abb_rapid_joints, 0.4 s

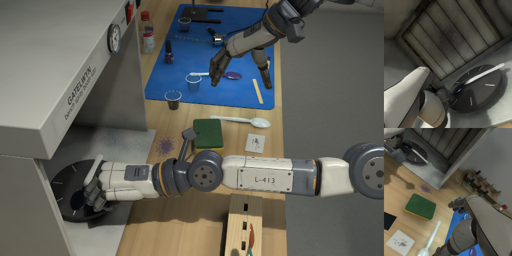R joints 93 23 -78 91 -121 88 -115, 531 -30 127, 0 0 -100, 100 0 0, 96, tips 15 -12 123, 21 106 124, 4 106 125, -13 107 122, -28 104 102. L joints 69 13 -35 22 9 -17 29, 770 263 38, 57 9 -82, -81 -11 -58, 0, tips 22 -44 80, 17 -47 124, 6 -44 74, -10 -40 66, -22 -39 60. Torso joints 430. Camera 527 693 623, 12 -74 -66, -99 -15 -1
T_ROB_R: MoveAbsJ [92.9,23.2,-77.9,91.2,-121.1,88.2,-114.9], vmax, fine, tool0;
T_ROB_R: g_MoveTo 96.0;
T_ROB_R: Set_thumb [14.9,-12.0,123.1];
T_ROB_R: Set_index [21.1,105.6,124.2];
T_ROB_R: Set_middle [3.9,106.3,125.3];
T_ROB_R: Set_ring [-12.6,106.7,121.6];
T_ROB_R: Set_little [-28.2,104.3,102.2];
T_ROB_L: MoveAbsJ [69.3,13.4,-35.5,22.2,9.5,-17.1,29.1], vmax, fine, tool0;
T_ROB_L: g_MoveTo 0.0;
T_ROB_L: Set_thumb [21.6,-44.1,80.2];
T_ROB_L: Set_index [17.4,-46.7,124.1];
T_ROB_L: Set_middle [5.9,-43.6,73.9];
T_ROB_L: Set_ring [-9.8,-40.2,66.2];
T_ROB_L: Set_little [-22.2,-38.5,59.8];
Set_torso [430.3];

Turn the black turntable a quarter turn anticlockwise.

T_ROB_R: MoveAbsJ [92.9,23.2,-77.9,91.1,-121.1,88.2,-114.9], vmax, fine, tool0;
T_ROB_L: MoveAbsJ [70.3,11.9,-35.5,16.9,9.2,-13.5,29.0], vmax, fine, tool0;
T_ROB_L: Set_thumb [22.2,-44.4,80.2];
T_ROB_L: Set_index [16.0,-49.3,125.0];
T_ROB_L: Set_middle [5.9,-43.3,74.4];
T_ROB_L: Set_ring [-9.9,-40.3,66.4];
T_ROB_L: Set_little [-22.4,-38.4,60.1];
